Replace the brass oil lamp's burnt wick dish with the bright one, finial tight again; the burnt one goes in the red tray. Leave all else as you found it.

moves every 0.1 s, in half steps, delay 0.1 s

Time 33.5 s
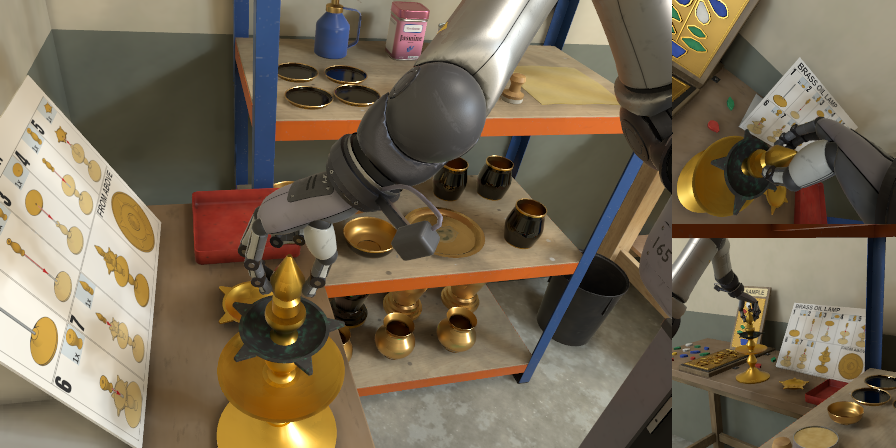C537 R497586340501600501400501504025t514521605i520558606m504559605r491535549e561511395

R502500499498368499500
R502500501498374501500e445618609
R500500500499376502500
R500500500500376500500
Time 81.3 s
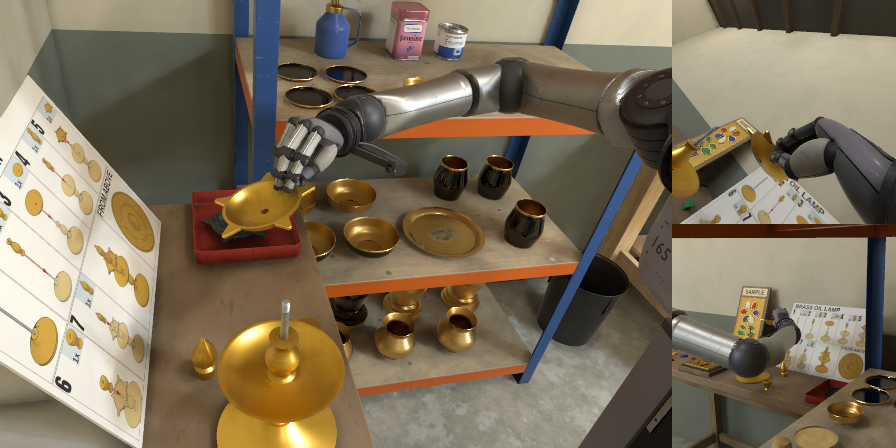C537 R494585376457548423475412459000t516539602i519547605m505544605r492536547e580580459

R529496371483482510500
R525500385485484508500
R520508410488488507500t503538469
R513520444
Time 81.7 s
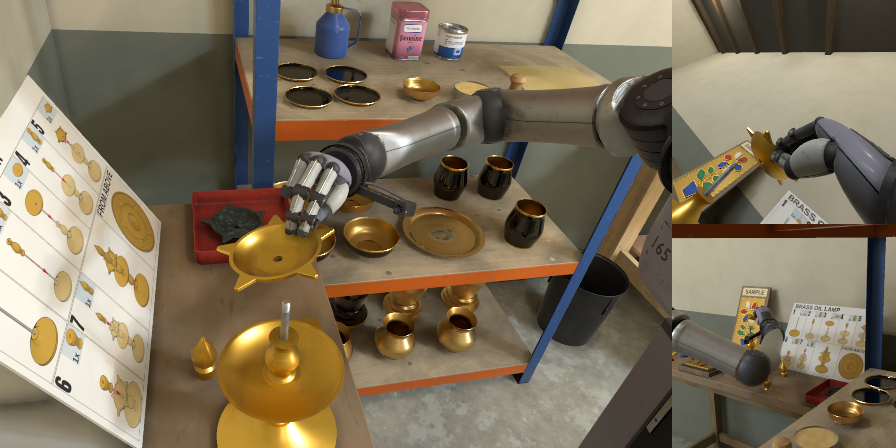C537 R499584355463538415484407466000t516539602i519547605m505544605r492536547e572591451

R508524471
R505516489
hold
R503500497
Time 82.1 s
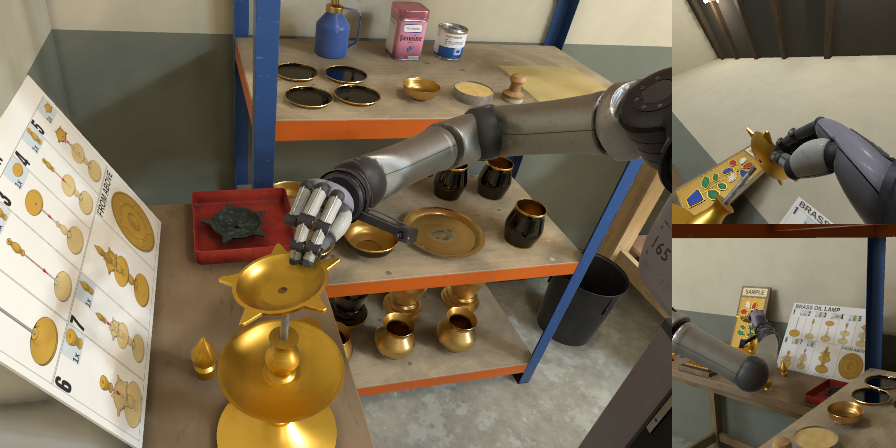C537 R500587350464535414486406468000t515539602i519547605m505544605r492536547e570596446

Rt502538470m497475479
hold
R502498499499500502500
R502500499500500506500
R504502499503500513500
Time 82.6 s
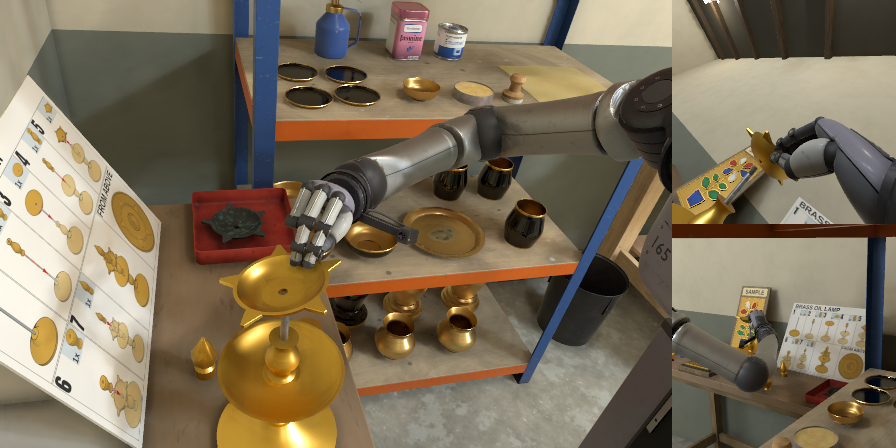C537 R500588349464535414486406468000t515538602i519547605m505544605r492536547e570596446

R507504498506500522500
R509506498509500529500e502500501
R509506498509500529500
R508506500508500523500t501538471
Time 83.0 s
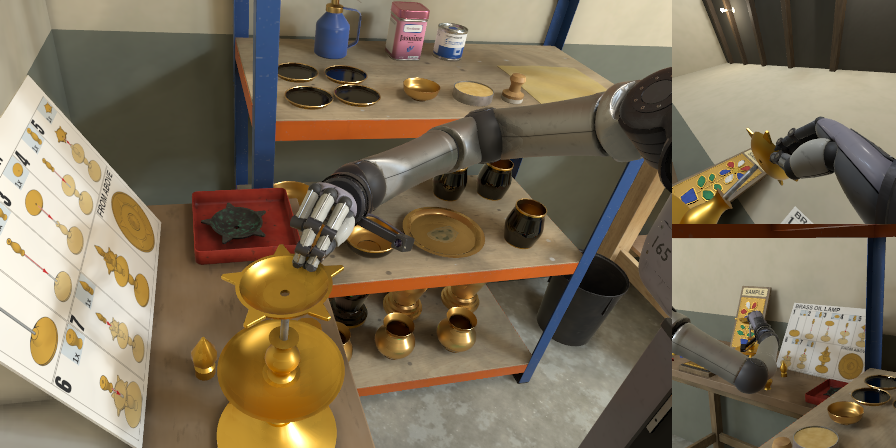C537 R501589349459533415498407464000t515538602i519547605m505544605r492536547e571597446

R504502499505500514500
hold
hold
hold
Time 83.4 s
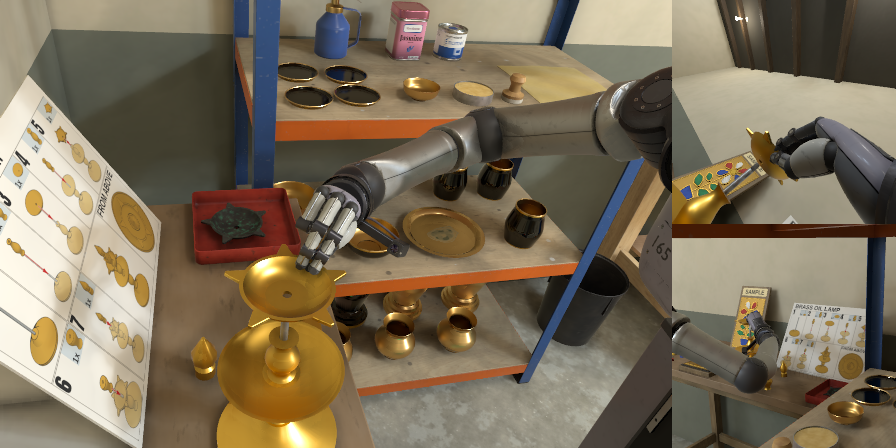C537 R501589350457532416506408462000t515538603i519547605m505544605r492536547e571597446

hold
Rm497474478
R502500499
R502504499
R502510499
R501512498
R501512498
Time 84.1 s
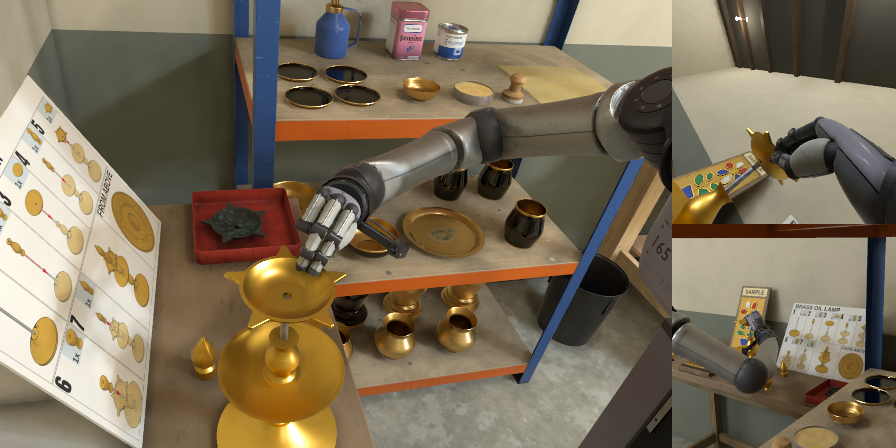C537 R502590350457532416506408462000t515538603i519547605m505544605r492536547e571597446

R501510498
R502510499
R502512499
R502510499
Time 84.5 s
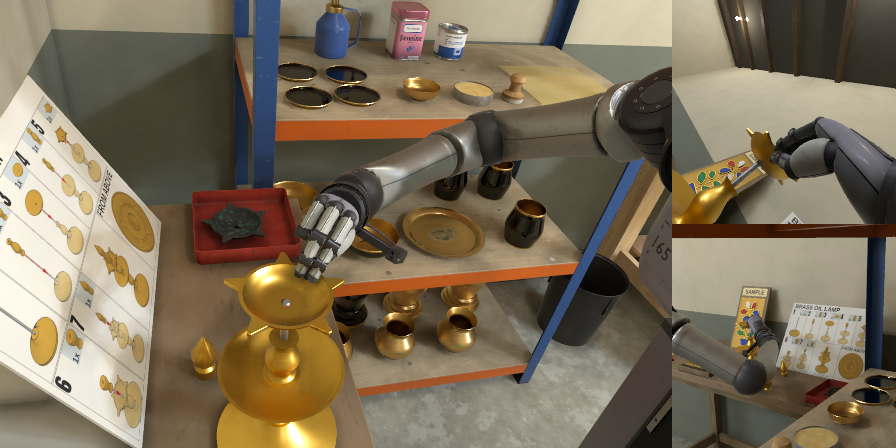C537 R501592350457532416506408462000t515538603i519547605m505544605r492536547e571598445

hold
hold
hold
R501510498
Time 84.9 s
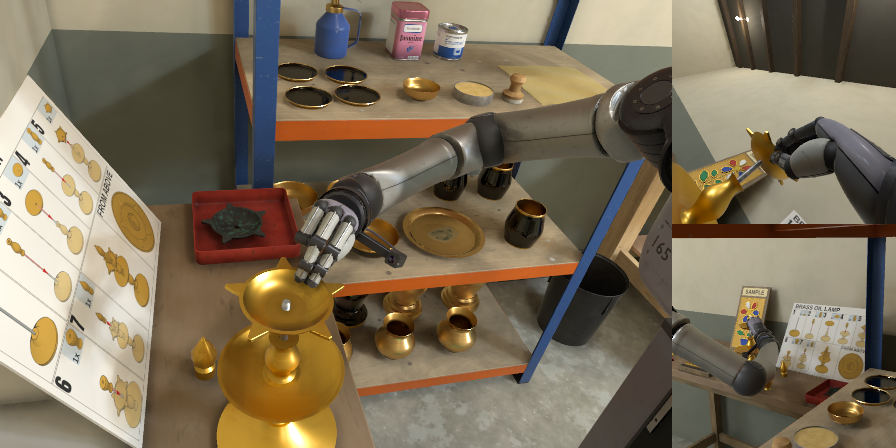C537 R502594350457532416506408462000t515538603i519547605m505544605r492536547e572599445

R501520498
R501530498
R502532499
R502530499m497474477
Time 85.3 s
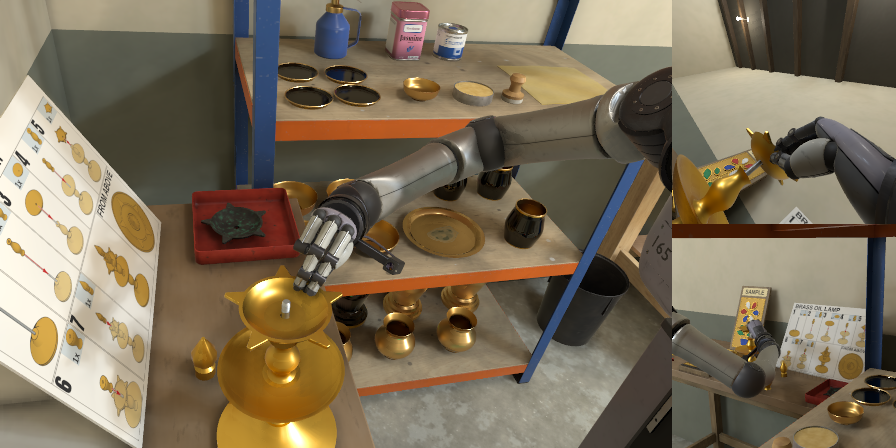C537 R501597350457532416506408462000t515538603i519547605m505544605r492536547e572600445

R502524499
R503520497
R501518498501500498500t500531480i496478487m498479483
R501512498t499512495i499492497m499492496
